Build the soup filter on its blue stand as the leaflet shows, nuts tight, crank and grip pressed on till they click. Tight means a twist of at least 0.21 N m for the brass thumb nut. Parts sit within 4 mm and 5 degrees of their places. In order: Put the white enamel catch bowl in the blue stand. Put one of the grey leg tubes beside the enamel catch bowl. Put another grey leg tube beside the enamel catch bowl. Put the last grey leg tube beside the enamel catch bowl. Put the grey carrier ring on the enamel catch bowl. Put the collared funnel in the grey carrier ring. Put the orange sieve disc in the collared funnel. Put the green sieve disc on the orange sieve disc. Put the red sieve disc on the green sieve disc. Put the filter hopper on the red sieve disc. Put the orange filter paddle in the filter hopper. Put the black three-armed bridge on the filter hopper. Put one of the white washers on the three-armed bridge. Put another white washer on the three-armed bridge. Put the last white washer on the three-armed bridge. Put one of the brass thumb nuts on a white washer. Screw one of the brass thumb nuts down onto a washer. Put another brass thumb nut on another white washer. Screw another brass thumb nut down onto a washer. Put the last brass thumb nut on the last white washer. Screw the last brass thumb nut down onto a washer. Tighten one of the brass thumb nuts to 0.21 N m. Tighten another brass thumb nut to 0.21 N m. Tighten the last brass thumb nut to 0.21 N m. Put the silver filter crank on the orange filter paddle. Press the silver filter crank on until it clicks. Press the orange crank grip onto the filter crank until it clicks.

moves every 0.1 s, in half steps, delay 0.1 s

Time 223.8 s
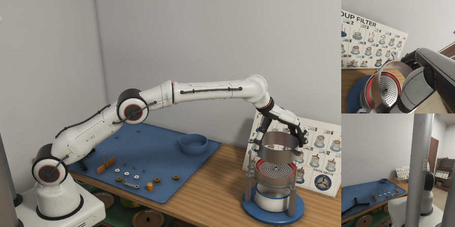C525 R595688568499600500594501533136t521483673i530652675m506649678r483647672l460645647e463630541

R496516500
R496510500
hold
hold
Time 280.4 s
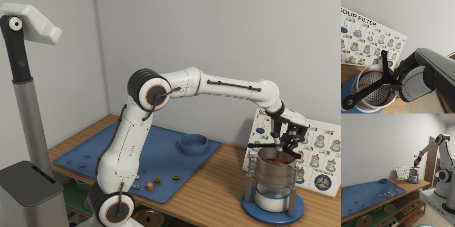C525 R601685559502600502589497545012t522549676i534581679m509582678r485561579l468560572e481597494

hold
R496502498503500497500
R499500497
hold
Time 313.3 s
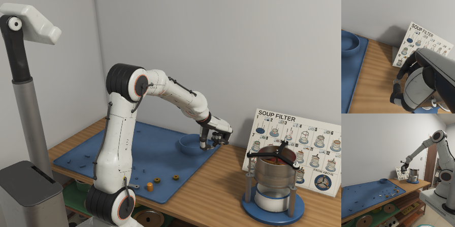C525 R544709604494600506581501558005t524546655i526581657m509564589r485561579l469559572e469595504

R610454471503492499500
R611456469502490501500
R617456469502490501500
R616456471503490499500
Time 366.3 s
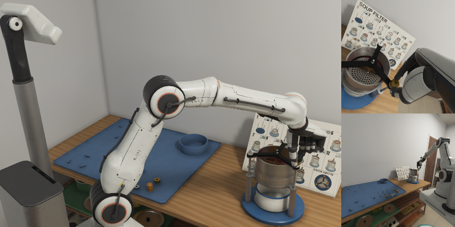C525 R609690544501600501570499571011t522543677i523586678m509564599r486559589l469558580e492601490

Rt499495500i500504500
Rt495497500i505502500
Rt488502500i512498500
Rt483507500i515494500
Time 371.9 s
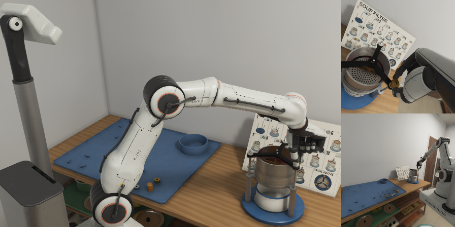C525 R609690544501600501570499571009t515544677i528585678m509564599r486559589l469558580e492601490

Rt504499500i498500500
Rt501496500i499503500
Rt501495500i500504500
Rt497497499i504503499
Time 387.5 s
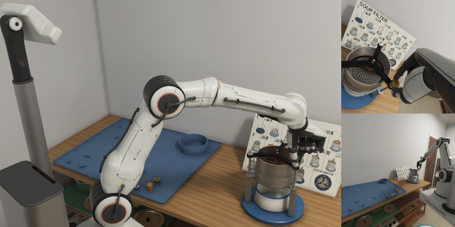C525 R609690544501600501570499571010t517543676i525585678m509564599r486559589l469558580e492601490

Rt502497500i499503500
Rt501495500i500504500
Rt498497500i503503500
Rt490500500i509500500
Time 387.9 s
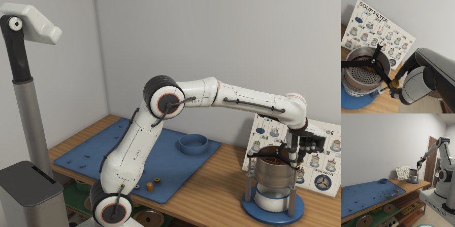C525 R609690544501600501570499571016t521539677i523589678m509564599r486559589l469558580e492601490

Rt484505500i514496500
Rt484509500i515492500
Rt491509499i509491499
Rt500510499i500490498
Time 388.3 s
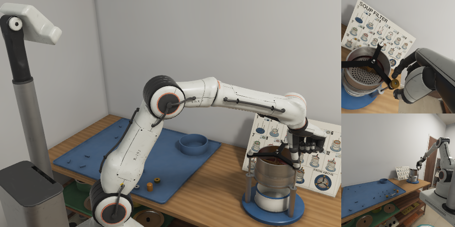C525 R609690544501600501570499571008t503544677i540583678m509564599r486559589l469558580e492601490

Rt508512499i494488497
Rt511512499i493487497
Rt511507500i494491497
Rt511506499i494491496
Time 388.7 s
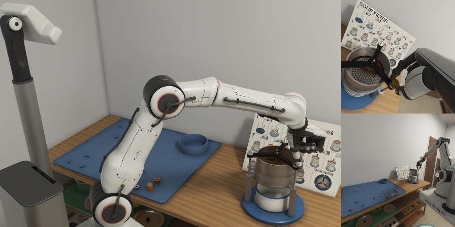C525 R609690545501600501570499571000t505551676i539578678m509564599r486559589l469558580e492601490

Rt512507498i494491495
Rt512508497i493491495
Rt513508497i492490495
Rt514509497i493490496
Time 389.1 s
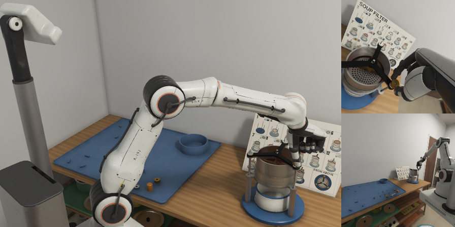C525 R609690544501600501570499571005t510546676i533582678m509564599r486559589l469558580e492601490

Rt513511497i494488496
Rt512513497i496487496
R496498500t509514496i497487495
Rt503498499i498501499
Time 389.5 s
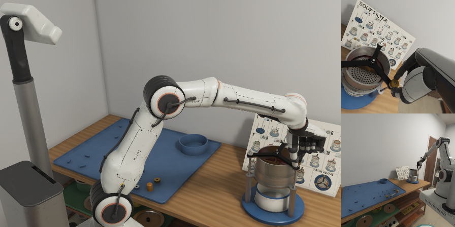C525 R609690544501600501570499571010t520543677i524586678m509564599r486559589l469558580e492601490

Rt500495499i499504499
Rt499495500i501504500
Rt493498500i506502500
R498498499t487503500i513498500
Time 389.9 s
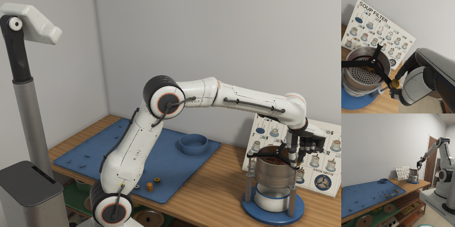C525 R609690544501600501570499571017t520538676i523589678m509564599r486559589l469558580e492601490

Rt484508500i516493500
Rt488510500i512491500
Rt496510500i503491499
Rt506511499i496489497
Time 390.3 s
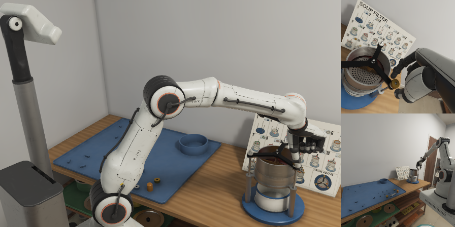C525 R609690545501600501570499571005t503547676i541582678m509564599r486559589l469558580e492601490

Rt510512499i493487497
Rt511507500i494490498
hold
Rt511507499i495491496
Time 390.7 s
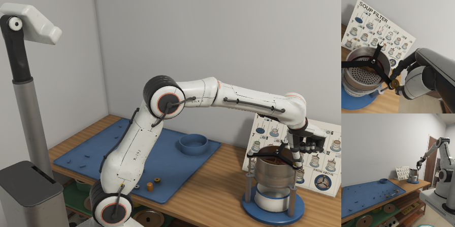C525 R609690545501600501570499571000t506550677i538579679m509564599r486559589l469558580e492601490

Ri495491495
Rt511508498i494491495
Rt512508498
Ri495490496
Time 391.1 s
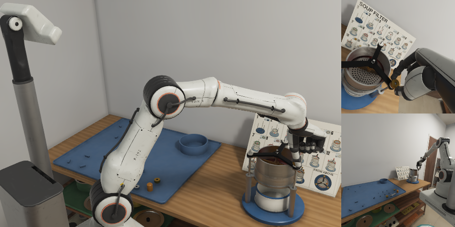C525 R609690545501600501570499571003t507548677i535581678m509564599r486559589l469558580e492601490

Rt511510498i495489496
Rt511510498
Rt501499499i499500499
Rt499496499i502503499
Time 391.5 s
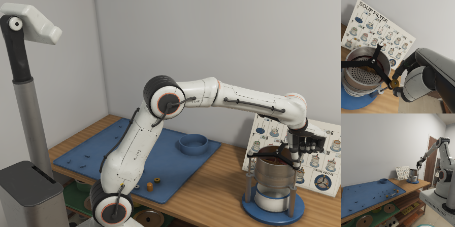C525 R609690544501600501570499571007t512545677i531584678m509564599r486559589l469558580e492601490

Rt498496499i502503499
Rt497498500i503501500
Rt494501500i505498500
Rt492505500i507495500
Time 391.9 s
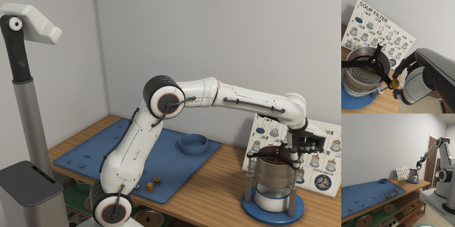C525 R609690544501600501570499571013t509541676i534587678m509564599r486559589l469558580e492601490

Rt493506500i507494500
Rt498507500i503494500
Rt505509500i497491499
Rt510512499i493488497
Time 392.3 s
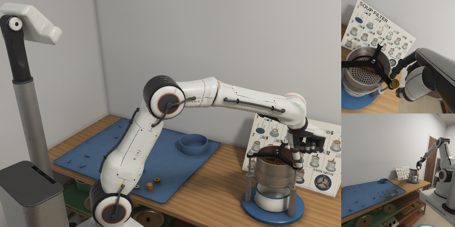C525 R609690544501600501570499571002t502548676i541580678m509564599r486559589l469558580e492601490

Rt510511499i492487496
Rt511507500i494490497
Ri495491496
hold
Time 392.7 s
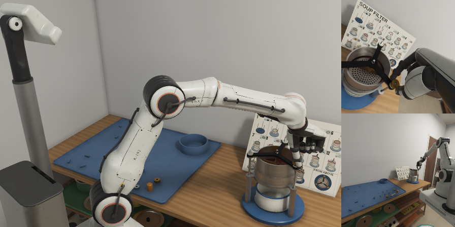C525 R609690545501600501570499571000t505550677i538579679m509564599r486559589l469558580e492601490

Rt510508499
hold
hold
Rt510508499
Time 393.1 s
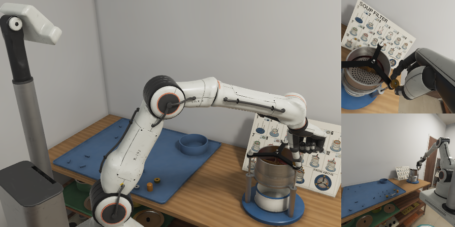C525 R609690544501600501570499571002t506549677i537580678m509564599r486559589l469558580e492601490

hold
Ri496490496
Rt504508499i497491497
Rt499501499i501498498
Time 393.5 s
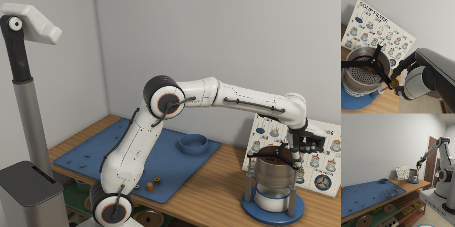C525 R609690544501600501570499571002t507549677i537580678m509564599r486559589l469558580e492601490

Rt495497500i503502500
Rt499495500i501504500
Rt505492500i495506500
Rt512492500i488507500
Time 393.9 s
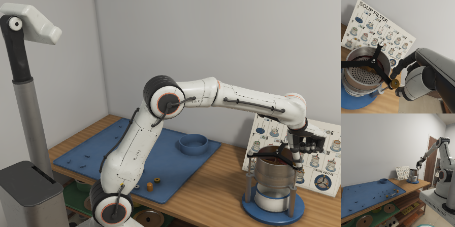C525 R609690544501600501570499571006t503546677i539582678m509564599r486559589l469558580e492601490

Rt515493500i485506500
Rt498501500i501499500
Rt501502500i498502500m500499504r500499502l500499501
Rt505501500i496504500m500498506r500500503l501498504
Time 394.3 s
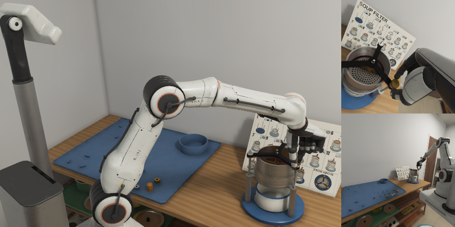C525 R609690544501600501570499571015t513540677i530588678m509564599r486559589l469558580e492601490

Rm500498506r500500503l501498504
Rt505495500i495506500r500500503l500500502
Rt502495500i498505500m500500501r500499502l500500501
hold
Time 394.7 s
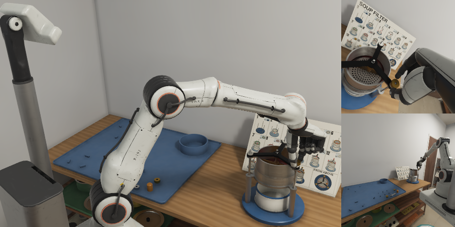C525 R609690544501600501570499571018t521539677i523594678m509561605r486558592l470556584e492601490

Rt500498500
hold
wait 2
R498494499
R498486499
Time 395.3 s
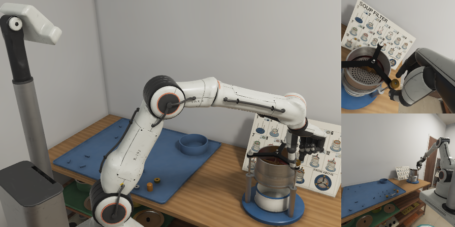C525 R609690544501600501570499571023t521535677i522597678m509562605r486558593l469556585e492601490

R496480498
R496476498
R498474499
R498478499
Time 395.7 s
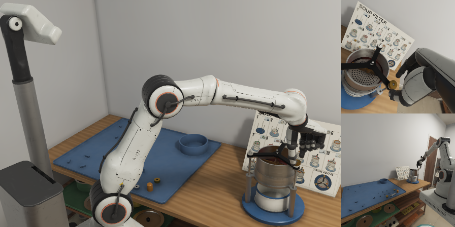C525 R609686544501600501570499571024t521535677i522597678m509562605r486558593l469556585e491601490

hold
hold
R498498499
hold
R492496508499500502500
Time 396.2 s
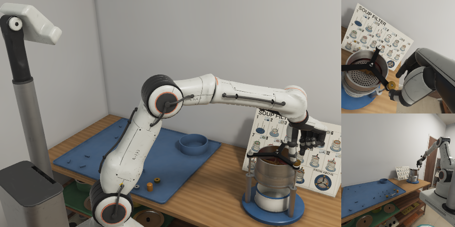C525 R609684544501600501570499571024t521535677i522597678m509562605r486558593l469556585e491601490

R481496525
R465492546497502503500
R451490564494504504500
R439488583493504506500
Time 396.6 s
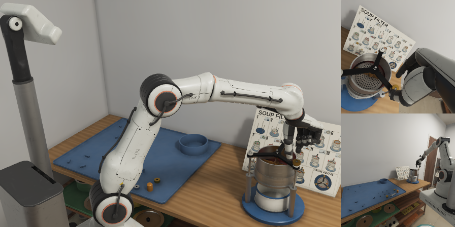C525 R604683552498600499571502570024t521535677i522597678m509562605r486558593l469556585e488600493

R432488595492504508500
R428486600492504508500
R424486603492504508500
R420490601492506508500
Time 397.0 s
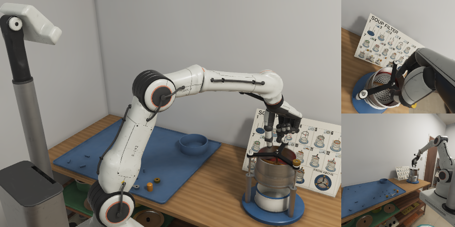C525 R589681572493600494573510568024t521535677i522597678m509562605r486558593l469556585e483599500

R418498598492504508500
R411510588494504508500
R403522574495504507500
R396536560497504503500
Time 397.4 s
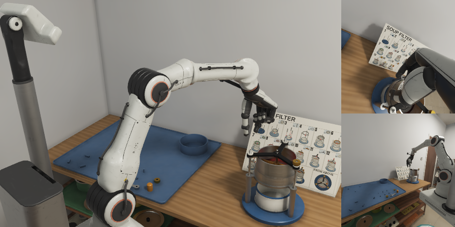C525 R570682593487598489575518564024t521535677i522597678m509562605r486558593l469556585e479600507

R393546544501504498500
R390558529506504496500
R390566514507504494500
R392570509507504494500
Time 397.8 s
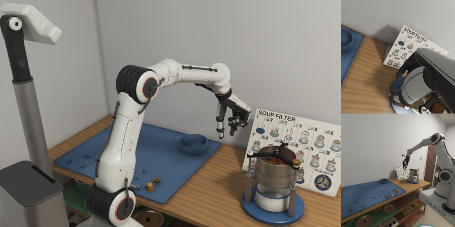C525 R550692602488599489577516562024t521535677i522597678m509562605r486558593l469556585e472597506

R393570507507504494500
R396570506504504495500
R393572507504504495500
R395570508504504495500
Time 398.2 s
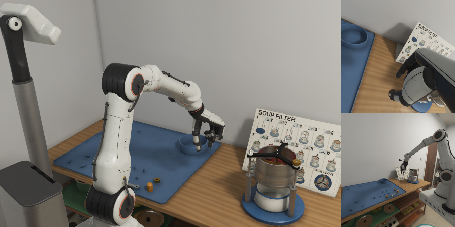C525 R526708604492599493580510560024t521535677i522597678m509562605r486558593l469556585e463594503

R395570508506504496500
R396572506506506496500
R400568506504506495500
R406562506504504495500
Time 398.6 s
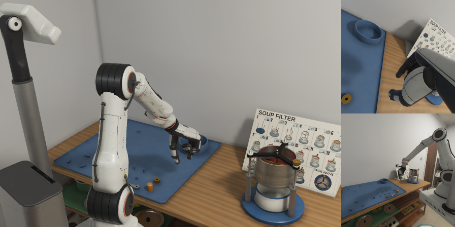C525 R501725607497600497582504557024t521535677i522597678m509562605r486558593l469556585e456595508

R417556506505502498500
R431546508504502500500
R443534513
R454524515
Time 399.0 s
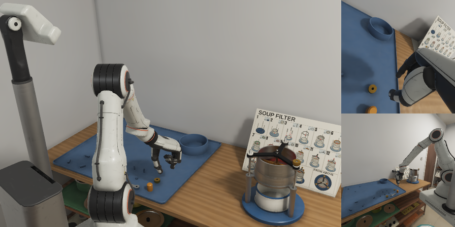C525 R485736609500600500583500555024t521535677i522597678m509562605r486558593l469556585e453597514

R469516513
R482510507
R493504501500500500500
R498498499
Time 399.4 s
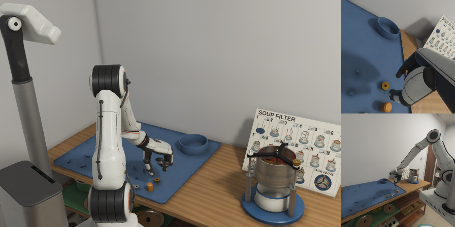C525 R477741612500600500583500555024t521535677i522597678m509562605r486558593l469556585e450600520

hold
hold
hold
hold
R504498495
